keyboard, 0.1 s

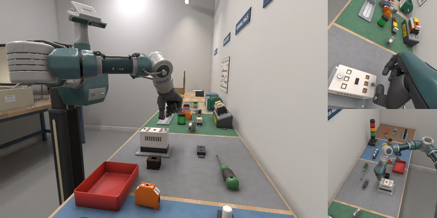R 9 172 677, -2 100 1, 41 0 91, 12, tips 18 28 107, 18 66 108, 7 44 72, -10 41 63, -22 40 56. Base. Camera 302, 0 19 98, 100 0 0

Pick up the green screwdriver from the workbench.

> r1 x1 thumb -1 0 0 ring 0 0 1
